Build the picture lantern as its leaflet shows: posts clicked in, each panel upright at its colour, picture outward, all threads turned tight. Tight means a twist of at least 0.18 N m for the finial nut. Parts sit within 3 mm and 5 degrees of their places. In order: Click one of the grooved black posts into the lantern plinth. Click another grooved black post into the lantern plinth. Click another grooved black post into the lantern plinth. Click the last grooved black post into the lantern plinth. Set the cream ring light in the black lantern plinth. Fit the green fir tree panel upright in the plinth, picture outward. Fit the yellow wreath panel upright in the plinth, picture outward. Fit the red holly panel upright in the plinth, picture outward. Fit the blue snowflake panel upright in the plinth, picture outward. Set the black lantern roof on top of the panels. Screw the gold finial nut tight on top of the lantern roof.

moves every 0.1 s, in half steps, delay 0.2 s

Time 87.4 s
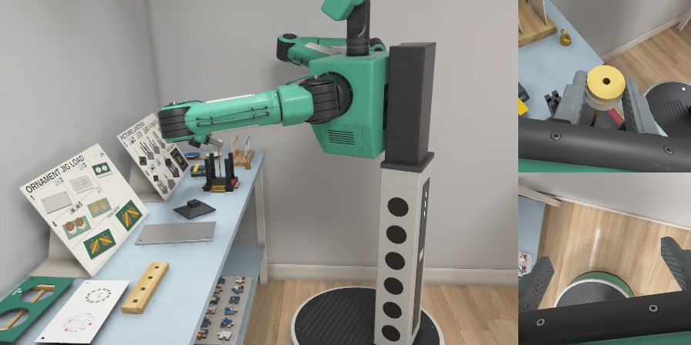C519 R616582744485594532596506528110e533524718 L457611669567551555563500423036e443561550

hold
L502516499500500500507
L502534499
L501540497508500491507
L502538499516500483500
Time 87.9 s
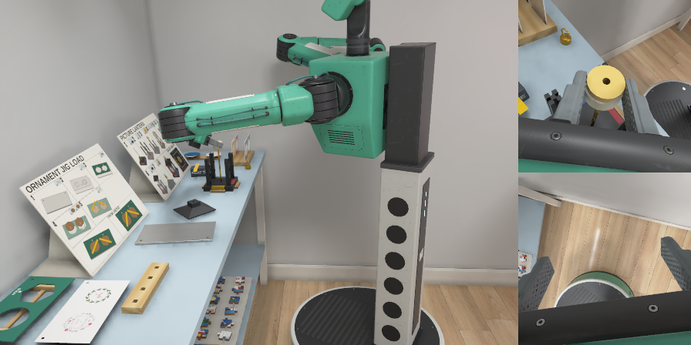C519 R616582744485594532596506528110e533524718 L457612669567551555563500423037e443562551

L502536499519500480500
L502532499519498480500
L502534499518498478500
L502536499518500478500e519558519
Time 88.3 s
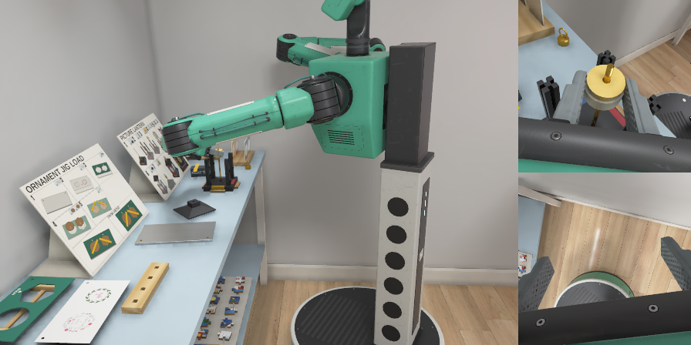C519 R616582744485594532596506528110e533524718 L457622669572536559563500423037e446577551

L502544499512500486500
L502554499
L502556499
L502558499
